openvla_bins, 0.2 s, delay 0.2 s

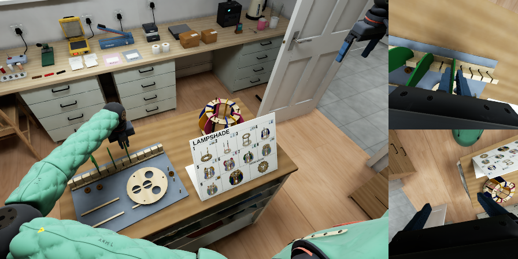R 585 -272 828, -3 65 76, -95 22 -22, 110. L -321 71 1035, -4 65 76, 87 -35 34, 15. Base. Camera 970, 3 -65 -76

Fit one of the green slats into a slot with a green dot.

128 128 128 128 128 128 255 128 128 128 128 128 128 0 128 128 128
